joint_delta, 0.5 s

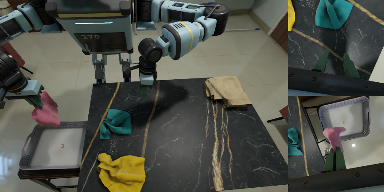R joints 117 43 -78 102 -89 100 59, 513 -213 956, 0 1 -100, 0 -100 -1, 3. L joints 134 55 -104 125 -88 74 -21, 444 209 922, 12 -13 -98, -99 -1 -12, 37. Torso joints 378. Base. Camera 862 181 1471, -58 5 -81, 7 100 1

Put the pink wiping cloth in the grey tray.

R500500500500500500500497 B509485500
